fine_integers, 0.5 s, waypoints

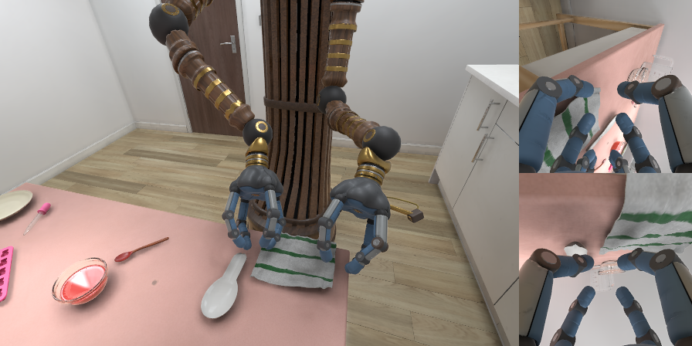R 806 224 862, 76 33 -56, 16 73 66, 53, tips 0 -36 179, 36 0 179, 0 37 178, -36 0 179. L 777 409 865, 83 -9 -55, 40 78 48, 53, tips 0 36 179, 36 0 179, 0 -36 179, -36 0 179. Camera 1124 434 1309, -72 -41 -56, -46 89 -7
80553,22433,86214,5652,21900,7443,5299,0,-3588,17915,3646,-17,17852,-23,3671,17836,-3620,-9,17890,77713,40901,86465,7650,20328,2920,5263,0,3644,17879,3604,-5,17881,-6,-3579,17877,-3587,20,17929

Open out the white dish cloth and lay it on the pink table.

71908,19382,87965,40,20460,3759,5204,0,-3553,17932,3632,-38,17858,-20,3620,17927,-3646,-2,17871,68447,41112,88176,2789,19789,-303,5263,0,3698,17829,3607,4,17873,-13,-3671,17898,-3532,31,17975
